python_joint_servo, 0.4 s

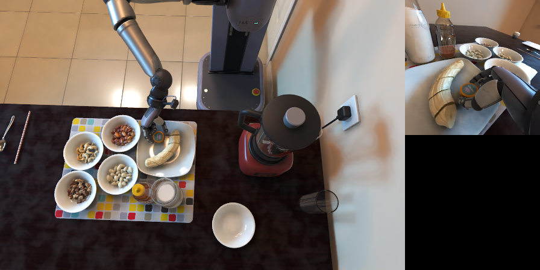R joints 137 77 24 120 34 51 -42, 522 -306 31, 51 34 -79, 52 -85 -3, 26, tips 14 13 104, 13 66 105, 5 38 53, -9 36 47. Torso joints 613. Camera 786 -143 915, -30 -1 -95, -3 100 0
arm.servo_j([2.395, 1.350, 0.427, 2.092, 0.602, 0.886, -0.726])
arm.gripper.move(0.026)
arm.move_thumb(0.014, 0.013, 0.104)
arm.move_index(0.013, 0.066, 0.105)
arm.move_middle(0.005, 0.038, 0.053)
arm.move_ring(-0.009, 0.036, 0.047)
torso.move(0.613)

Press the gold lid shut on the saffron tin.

arm.servo_j([2.403, 1.348, 0.430, 2.091, 0.614, 0.889, -0.734])
arm.gripper.move(0.028)
arm.move_thumb(0.014, 0.012, 0.105)
arm.move_index(0.014, 0.066, 0.105)
arm.move_middle(0.005, 0.036, 0.059)
arm.move_ring(-0.009, 0.035, 0.051)
